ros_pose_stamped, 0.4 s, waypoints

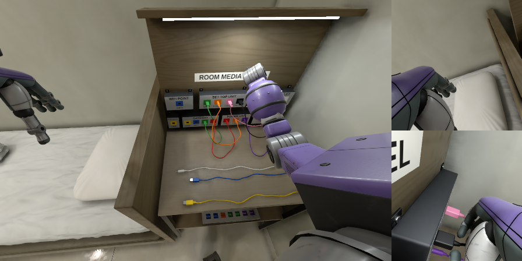R 470 -589 990, 21 -19 -96, -49 -87 6, 12, tips 17 27 106, 18 66 108, 6 43 74, -10 40 66. L 468 152 1187, 0 0 -100, -100 0 0, 96, tips 15 12 123, 21 -106 124, 4 -106 125, -13 -107 122. Base. Head -27 46. Camera 130 -36 1376, 62 -31 -72, -45 -89 0
right_pose: {position: {x: 0.4703, y: -0.5889, z: 0.9901}, orientation: {x: 0.958, y: -0.249, z: 0.124, w: 0.064}}
right_gripper: {position: 0.0121}
right_thumb: {thumb_x: 0.0173, thumb_y: 0.0274, thumb_z: 0.1063}
right_index: {index_x: 0.0176, index_y: 0.0659, index_z: 0.1080}
right_middle: {middle_x: 0.0064, middle_y: 0.0433, middle_z: 0.0742}
right_ring: {ring_x: -0.0098, ring_y: 0.0400, ring_z: 0.0659}
left_pose: {position: {x: 0.4681, y: 0.1524, z: 1.1871}, orientation: {x: 0.707, y: -0.707, z: 0.001, w: 0.000}}
left_gripper: {position: 0.0960}
left_thumb: {thumb_x: 0.0151, thumb_y: 0.0120, thumb_z: 0.1231}
left_index: {index_x: 0.0211, index_y: -0.1057, index_z: 0.1242}
left_middle: {middle_x: 0.0040, middle_y: -0.1062, middle_z: 0.1253}
left_ring: {ring_x: -0.0125, ring_y: -0.1069, ring_z: 0.1215}
base: {forward: 0.0000, left: 0.0000, turn_left: 0.000}
head: {pan: -0.467, tilt: 0.799}

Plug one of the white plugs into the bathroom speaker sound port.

right_pose: {position: {x: 0.4322, y: -0.5829, z: 1.0071}, orientation: {x: 0.952, y: -0.250, z: 0.160, w: 0.077}}
right_gripper: {position: 0.0147}
right_thumb: {thumb_x: 0.0174, thumb_y: 0.0256, thumb_z: 0.1062}
right_index: {index_x: 0.0176, index_y: 0.0682, index_z: 0.1071}
right_middle: {middle_x: 0.0064, middle_y: 0.0436, middle_z: 0.0741}
right_ring: {ring_x: -0.0098, ring_y: 0.0399, ring_z: 0.0661}
left_pose: {position: {x: 0.4682, y: 0.1525, z: 1.1874}, orientation: {x: 0.707, y: -0.707, z: 0.001, w: 0.000}}
